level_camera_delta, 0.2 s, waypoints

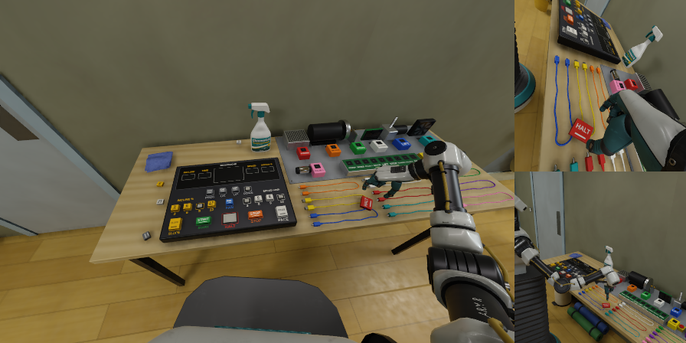R 454 557 392, 0 100 0, -87 0 49, 40, tips 15 9 125, 15 85 126, 6 43 74, -10 40 66, -21 39 60. Base. Camera 649, 0 75 67, 100 0 0

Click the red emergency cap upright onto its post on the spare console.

R501509500500500500499t500501500i500498500m500500500r500500500l500501500 B500500500
